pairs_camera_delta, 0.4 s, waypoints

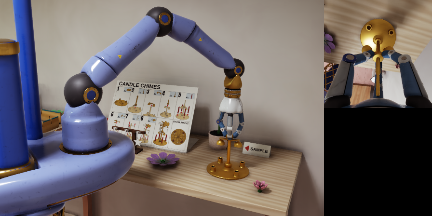R 257 101 1327, -1 96 27, 71 19 -68, 21, tips 0 -19 146, 15 10 147, -15 11 147. Base. Camera 598, 1 -96 -27

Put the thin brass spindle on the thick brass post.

position x=-1 y=+1 z=-1 rotation rx=-0.6 ry=+47.8 rz=+13.4 grip=-15 thumb thumb_x=-1 thumb_y=+7 thumb_z=-3 index index_x=-16 index_y=-6 index_z=-8 middle middle_x=+15 middle_y=-9 middle_z=-8
